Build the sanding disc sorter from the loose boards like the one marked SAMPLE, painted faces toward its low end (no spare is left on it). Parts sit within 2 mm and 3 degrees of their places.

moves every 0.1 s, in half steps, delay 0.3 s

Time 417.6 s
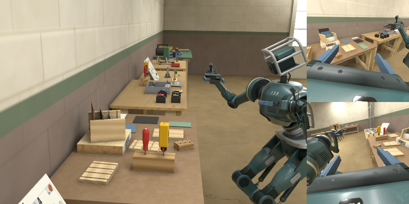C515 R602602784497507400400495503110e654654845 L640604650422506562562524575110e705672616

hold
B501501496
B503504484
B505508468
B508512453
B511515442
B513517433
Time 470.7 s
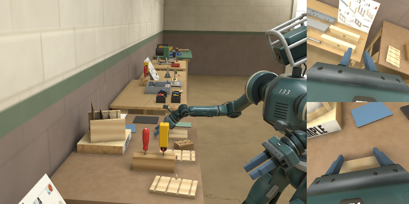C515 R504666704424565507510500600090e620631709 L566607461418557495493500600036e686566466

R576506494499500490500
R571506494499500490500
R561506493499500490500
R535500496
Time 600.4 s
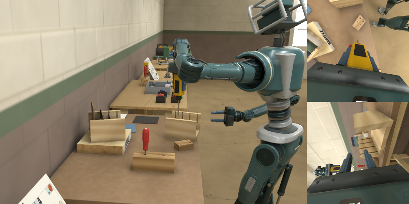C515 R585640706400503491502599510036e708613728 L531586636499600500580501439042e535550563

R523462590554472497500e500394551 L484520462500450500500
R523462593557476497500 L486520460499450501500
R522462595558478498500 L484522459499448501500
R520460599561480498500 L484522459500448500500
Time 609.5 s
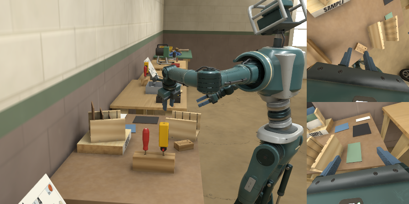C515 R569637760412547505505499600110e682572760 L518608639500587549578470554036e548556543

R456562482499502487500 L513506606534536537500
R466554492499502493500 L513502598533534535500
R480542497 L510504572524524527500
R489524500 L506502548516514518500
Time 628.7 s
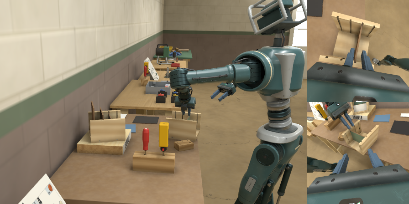C515 R594620731427553457449500586060e704565757 L548632695517582555595501470022e527563594

hold
L500498500
L500488500e499486501
L500480500
L500476500
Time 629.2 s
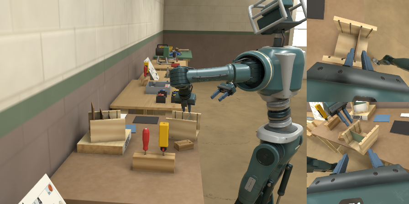C515 R594620731427553457449500586060e704565757 L549628695517582555595501470022e526562593

L500480500
L500488500
hold
hold
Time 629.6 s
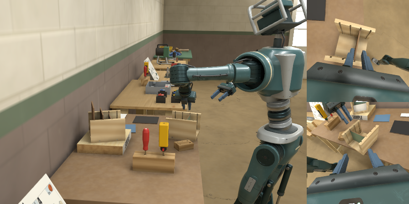C515 R594620731427553457449500586060e705565757 L549624695517582555595501470022e526560593

hold
R500508500 L500508500
R500522500e499516501 L500522500e500522500
R500534500e500530500 L500534500e500536500
R500534500e501534499 L499534501e499538499
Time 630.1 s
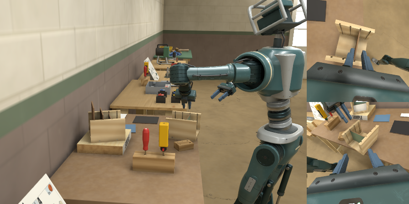C515 R594620731427553457449500586060e705565757 L549624695517582555595501470022e526559593

R500520500e501522499 L499520501e499522501
Re500510500
hold
hold
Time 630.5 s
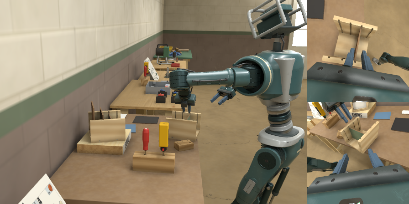C515 R594626731427553457449500586060e704570757 L548630695517582555595501470022e526565593

R500500500
hold
B502499499
B509496496
B519491491
B529485487
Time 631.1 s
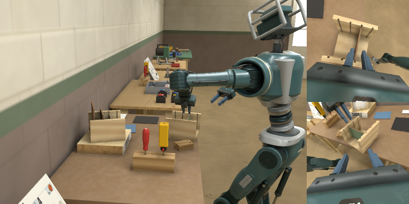C515 R594627731427553457449500586060e704571757 L549630695517582555595501470022e526566593

B538481483
B545477479
B551474476
B556471474
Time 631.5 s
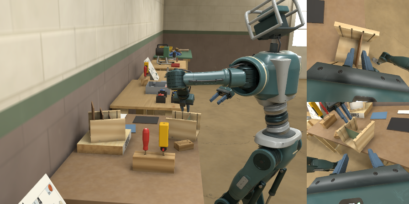C515 R593627739426553459451500587060e704571763 L547630704518582555595501467022e522566603

B559470472
B561469471
B561468471
B559469473
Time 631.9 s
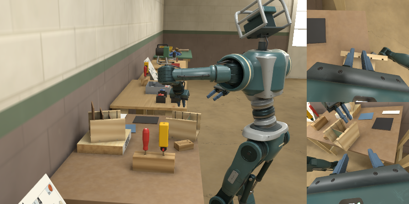C515 R592627765423553464457500590060e705571781 L544630733522582553592501461022e512566634

B555471474
B550475477
B544478480
B536482483
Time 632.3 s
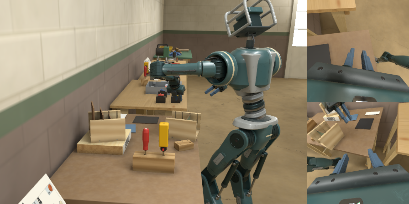C515 R594627797420553470465500594060e707571803 L543630770526582551588501453022e503566673

B528486487
B518491491
B508496496
hold
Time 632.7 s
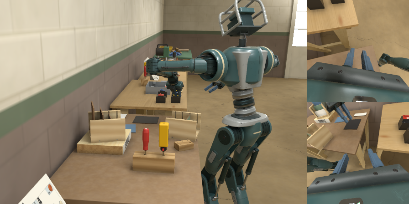C515 R596627821419553475471500596060e710571819 L544631796529582549585501448022e498566702

hold
R500502500 L500502500 B501500500
R500512503e500512500 L500512503e500512500
R499528501e500528500 L500528500e500528500
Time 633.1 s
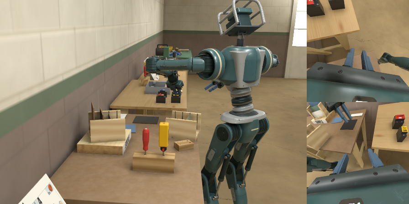C515 R597627826418553476472500596060e711571823 L544631803530582549585501447022e497566710

R500542497e500540500 L500542497e500540500
R501550499e499546501 L500552500e501548501
R501552501e500548500 L500554503e500550503
R499550501e500548500 L500550500e500548500
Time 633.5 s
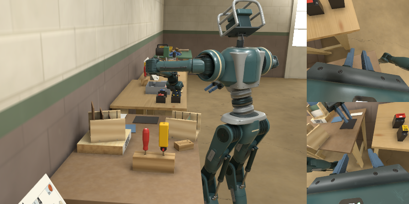C515 R597630827418553476472500596060e710574824 L544633803530582549585501447022e497569710

R500544500e500546500 L499544499e500544500
R500544500e500546500 L500544500e500544500
R500544500e500546500 L500544500e500546500
R500544500e500544500 L500542500e500544500
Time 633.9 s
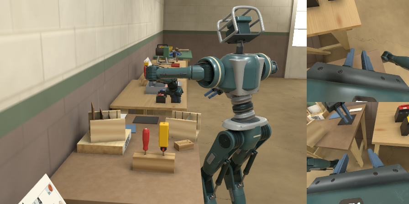C515 R597641826418553476472500596060e710584824 L544645803530582549585501447022e497579710

R500536500e501540499 L500534500e499540499
R500524500e503530500 L500524500e501530499
hold
R500500500
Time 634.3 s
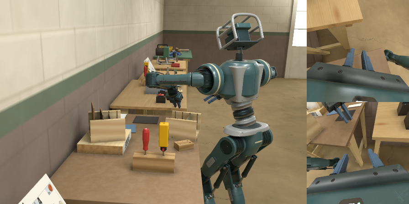C515 R597650826418553476472500596060e710594824 L544654803530582549585501447022e497589710

L500498500
hold
hold
R509494508500502500476 L484500496500498500540
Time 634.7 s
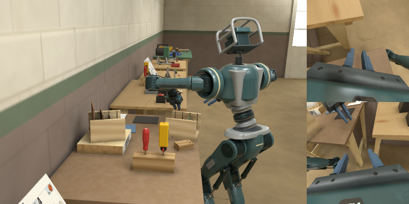C515 R597653826418553476472500596060e711598824 L544657803530582549585501447022e497592710

R518484518500506500500 L465500490500494500540
R535466535500510497500 L433498482501490501540
R551452548500514497500 L408498476501486504540
R564444561501518496500 L388496471501482504535
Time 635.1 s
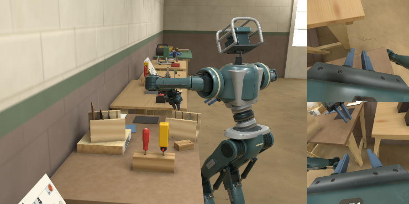C515 R598652828418553477473500596051e711598823 L542657803530582549585501448026e497592709

R567440563501518496500 L384496469501482501500
R567438566500520497500 L381496469504482501500
R567440566500520497500 L383496468504484501500e503498452
R568440568500520497500 L384494469504484501500e503496463
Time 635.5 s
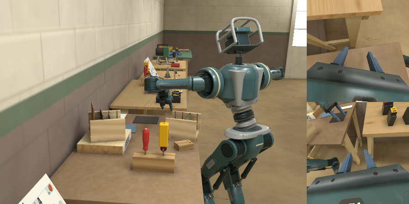C515 R610642838417555487484500599036e720593817 L522656798522582553590503457062e496592699

R568438568500520497500 L384496469506484500500e503500472
R567440566500520497500 L384496469507484499500
R565438565501518499500 L384494469508484497500
R564442563500518500500 L384494469508486497500
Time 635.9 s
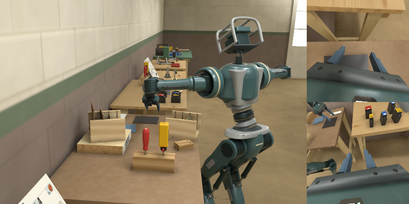C515 R625628852417556499499500600036e729589808 L497655792515580558595505469075e496592688

R558448558499518499500 L384494469510486499500
R544460544500514500500 L383494471511486497500
R528474528501508499500 L387496472511486494500
R514488514 L394500476511488494500
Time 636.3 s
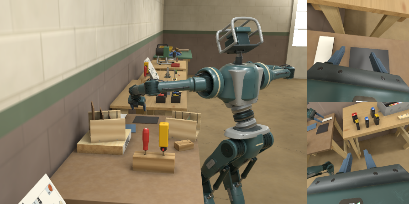C515 R639615865419557511513500599036e732588803 L472653786511576565598504479075e497594684

L409510483510490496500
L441528497
L469540509503496500500
L487538513
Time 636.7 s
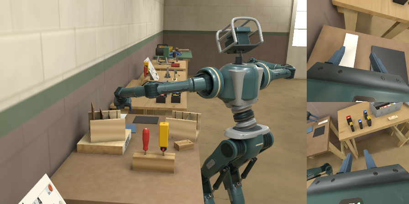C515 R645611870420558515518500598036e733588802 L448653781508570571599501488075e496598689

L496528510
R500500500 L500514506
hold
L500500500
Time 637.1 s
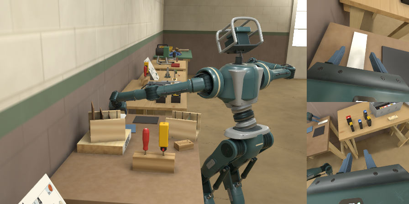C515 R645611870420558515518500598036e733588802 L442660783507568573600500491075e497604699

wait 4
R501500501
hold
hold
hold
L503506503
L503514506
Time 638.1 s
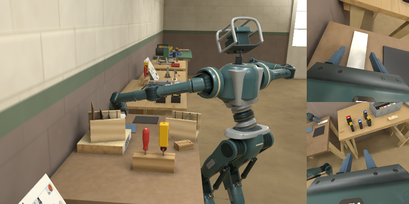C515 R645611871420558515518500598036e733588802 L442661783506568573600500491075e497605700

L504522507
L504526504499500499500
L503524503
L501516501
hold
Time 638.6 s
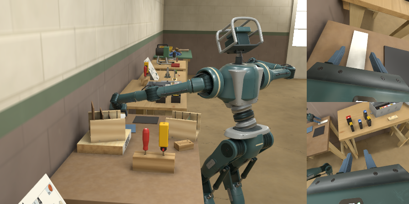C515 R645611871420558515518500598036e733588802 L443664784507568573600500491075e498606701

hold
L500500500
hold
L500500500500500500495
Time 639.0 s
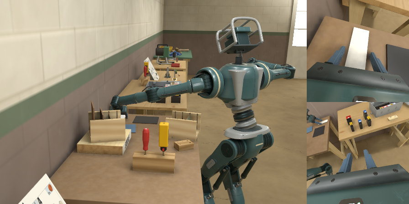C515 R645611871420558515518500598036e733588802 L443668785507568573600500491075e498608703

hold
L500500500500500500495
hold
L500500500500500500495
hold
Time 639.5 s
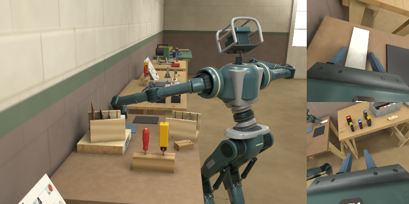C515 R645611871420558515518500598036e733588802 L443668785507568573600500491066e498608703

L500500500500500500495
hold
L500500500500500500495
hold
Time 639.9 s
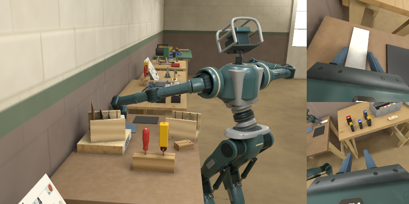C515 R645611871420558515518500598036e733588802 L443668785507568573600500491057e498608703

L500500500500500500495
hold
L500500500500500500505
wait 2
L500494500
L500484500
L500468500
L500456500
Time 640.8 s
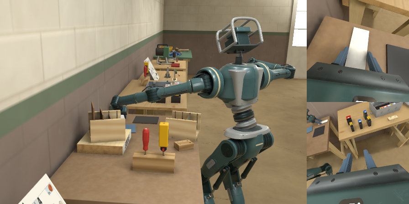C515 R645611871420558515518500598036e733588802 L443668785507568573600500491056e498608703

L500448500
L500448500
L500460500
L499474501
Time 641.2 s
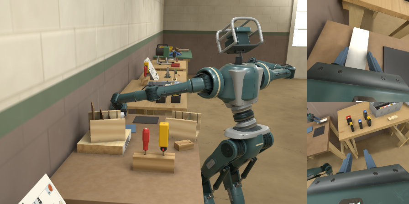C515 R645611871420558515518500598036e733588802 L443662785507568573600500491056e497605700

L500488500
hold
L500500500
hold
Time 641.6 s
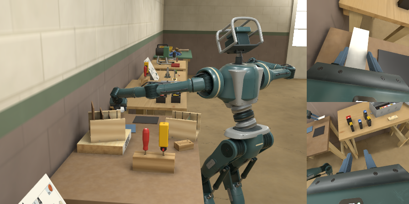C515 R645611871420558515518500598036e733588802 L443653785507569573600500491056e497601698

hold
hold
hold
L500490500
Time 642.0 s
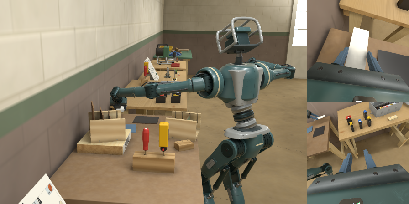C515 R645611871420558515518500598036e733588802 L443653785507568573600500491056e496601697

L500478500
L500456500e497474489
L500438500e497466486
L500422500e496464490
Re501498499 L500414500
L500418503501500499500
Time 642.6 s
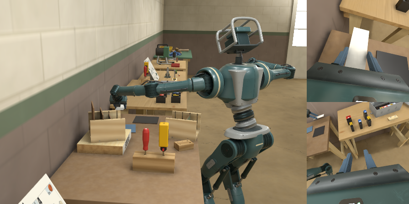C515 R645611871420558515518500598036e733588802 L443650785507568573600500491056e496598696

L500428500
R500498500 L500444500
L500466500
L501486501
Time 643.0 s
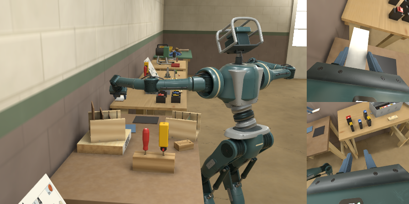C515 R645611870420558515518500598036e733588802 L443631785507568573600500491056e496591694

L499496501
hold
L500500500
hold
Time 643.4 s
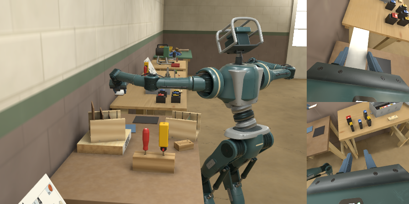C515 R645611871420558515518500598036e733588802 L443623785507568573600500491056e496588694

R500498500 L500498500
R500492500e500494500 L500490500e500486500
R500478500e500480500 L500476500e500470500
R500462500e500466500 L500462500e501462499
R500450500e499460501 L500450500e500458500
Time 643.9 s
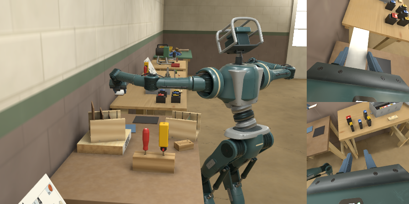C515 R645610870420558515518500598036e733588802 L443623785507568573600500491056e495588694

R500454500e500462500 L500456500e500460500
R500460500e500462500 L500460500e500462500
R500464500e500462500 L500464500e500462497
R500460500e500460500 L500460500e500460497
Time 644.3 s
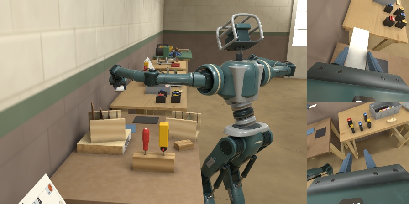C515 R645603871420558515518500598036e733582802 L443615785507568573600500491056e496581694

R500462500e501460499 L500462500e500460497
R500458500e501458499 L500458500e500458500
R500464500e501458499 L500464500e500460500
R500474500e501460499 L500474500e500466497
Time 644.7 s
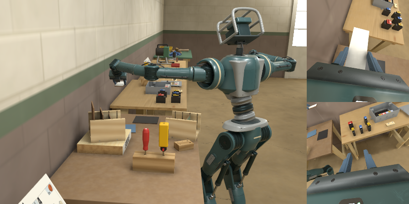C515 R645594871420558515518500598036e733574802 L443606785507568573600500491056e496573694

L500490500
hold
hold
hold
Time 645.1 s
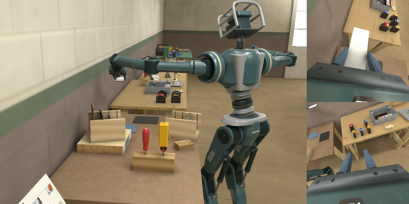C515 R645587871420558515518500598036e733565802 L443599785507568573600500491056e495564694

hold
hold
B498500505
B495501512
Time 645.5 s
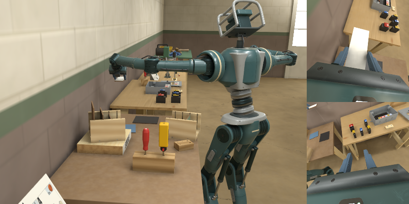C515 R645587871420558515518500598036e733564802 L443599785507568573600500491056e495564694

B493501521
B491502528
B488502536
B485503543
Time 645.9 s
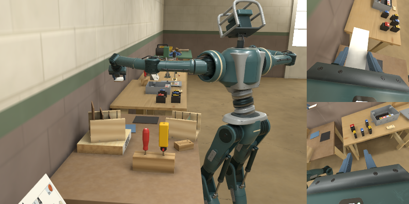C515 R642587870419558513516500599036e732564803 L442599779505568573600500493056e496564691

B483503550
B481504556
B479504563
B478504568
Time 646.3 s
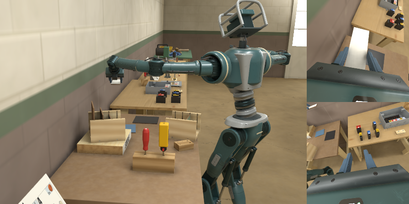C515 R627587865418558504505500600036e725564809 L439599753497568573600500504056e502564674

B476504571
B475504575
B473504580
R501498499 B473504582
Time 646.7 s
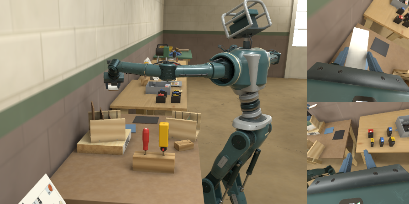C515 R603587854419558488486500599036e710564817 L439599708483568571597500523056e515564643

B472504583
B471504584
B471504585
B472505586
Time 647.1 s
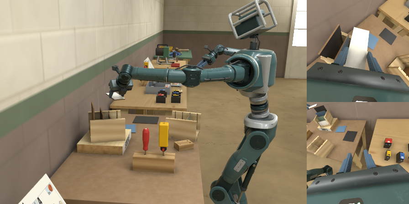C515 R576587834424558470463500593036e690564823 L452599654467568565589500546056e540564609

B472505584
B473504582
B473504579
B475504575
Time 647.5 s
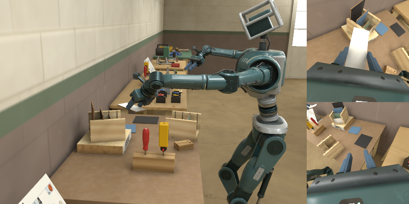C515 R554587807434558452441500580036e667564824 L479599601452568555575500566056e576564580

B476504571
B477504568
B479503561
B481503556
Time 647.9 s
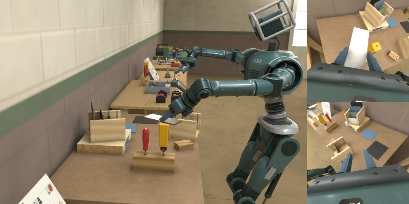C515 R541587777447558438424500565036e647564820 L515599560440568542558500582056e615564562

B484503549
B486503543
B489502535
B491502527
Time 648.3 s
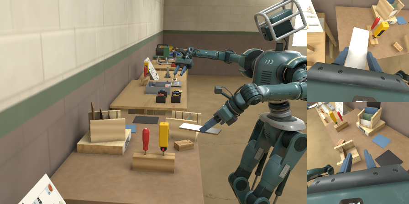C515 R536587753459558429413500550036e631564814 L549599535434568531542500591056e648564554

B494502520
B496501512
hold
hold
